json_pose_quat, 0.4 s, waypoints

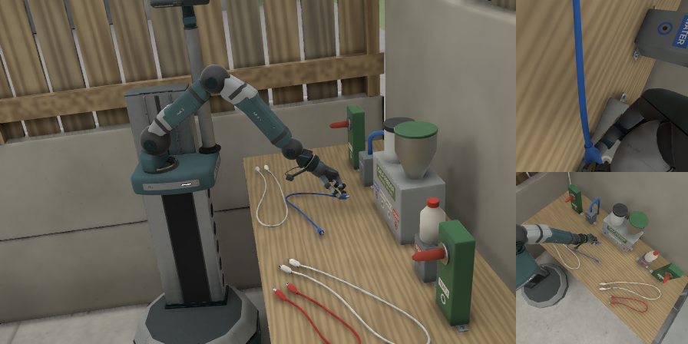R 218 655 899, 69 43 -58, -67 68 -30, 2, tips 15 35 124, 16 60 125, 7 45 63. Base. Camera 1866 509 1780, -90 -7 -42, -3 99 -11
{"arm": {"position": [0.218, 0.655, 0.899], "rotation": [0.456, -0.400, 0.793, 0.043], "gripper": 0.002, "thumb": [0.015, 0.035, 0.124], "index": [0.016, 0.060, 0.125], "middle": [0.007, 0.045, 0.063]}, "base": [0.000, 0.000, 0.000]}

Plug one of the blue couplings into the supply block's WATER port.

{"arm": {"position": [0.127, 0.664, 0.899], "rotation": [0.465, -0.519, 0.716, 0.036], "gripper": 0.000, "thumb": [0.018, 0.061, 0.113], "index": [0.020, 0.036, 0.113]}}
